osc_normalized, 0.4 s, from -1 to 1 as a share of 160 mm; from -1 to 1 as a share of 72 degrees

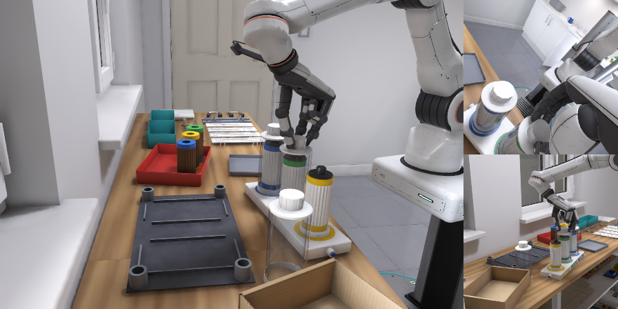R 531 -4 218, 0 -2 -100, -97 -24 1, 31, tips 8 39 174, 36 88 177, 9 95 178, -14 61 79, -31 59 72. Base. Camera 1004 760 484, -35 -87 -33, -93 37 3

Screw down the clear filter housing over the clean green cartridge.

[0.007, -0.030, 0.025, -0.014, -0.004, 0.014, 0.49, -0.163, -0.302, 0.114, 0.031, 0.122, 0.041, 0.011, 0.171, 0.065, 0.000, 0.000, 0.000, 0.000, 0.000, 0.000, 0.000, 0.000, 0.000]
